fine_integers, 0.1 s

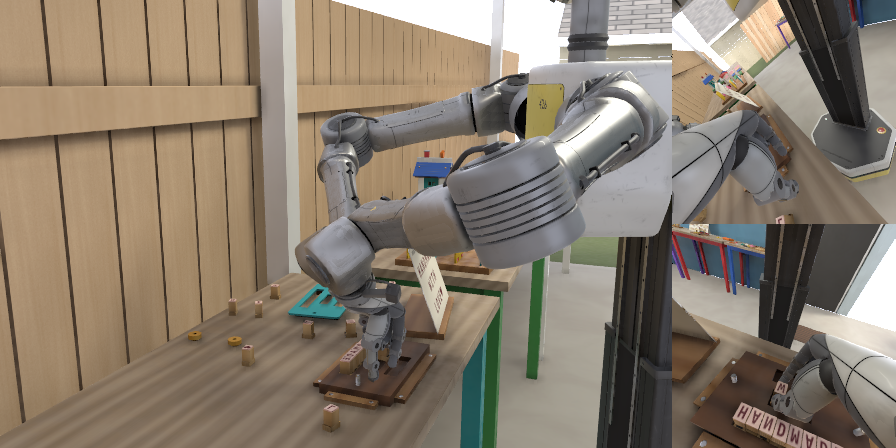R 396 -38 53, -6 -38 -92, -93 37 -9, 6, tips 16 35 134, 17 66 135, 7 48 67, -11 46 60. L 407 198 113, 0 0 -100, 51 86 0, 25, tips 14 -22 134, 16 -80 136, 7 -47 80, -11 -44 71. Base. Camera 448 1145 543, 3 -98 -21, -100 -3 -1
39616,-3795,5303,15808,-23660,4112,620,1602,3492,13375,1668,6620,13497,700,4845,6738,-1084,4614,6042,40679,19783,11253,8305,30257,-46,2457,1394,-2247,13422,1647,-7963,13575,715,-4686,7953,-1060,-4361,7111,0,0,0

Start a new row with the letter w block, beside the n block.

39766,-3960,5025,15798,-23352,3403,0,1671,4535,13029,1856,5624,13172,696,4847,6730,-1080,4532,6107,40679,19784,11252,8304,30260,-40,2468,1362,-2263,13419,1646,-7957,13572,715,-4728,7893,-1059,-4380,7082,-5,0,-1
